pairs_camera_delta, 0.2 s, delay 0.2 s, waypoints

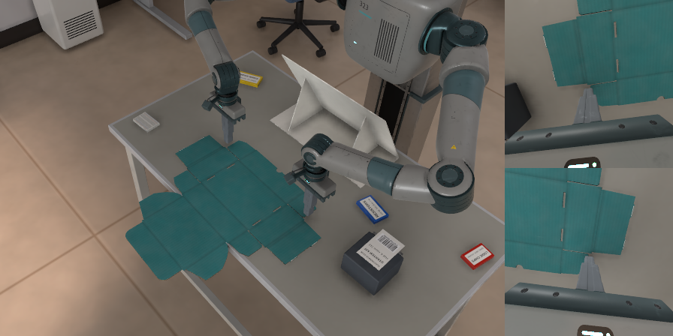R -80 -100 1760, -1 68 73, -63 -57 52, 0. L 167 126 1566, -2 66 75, -63 -59 51, 0. Base. Camera 1285, 1 -67 -75

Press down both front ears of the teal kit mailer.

R: position x=+8 y=+6 z=+37 rotation rx=+0.8 ry=+0.3 rz=+0.2 | L: position x=+16 y=+16 z=+21 rotation rx=-0.2 ry=+0.6 rz=-0.4 | base forward=+0 left=+0 turn_left=+0.0
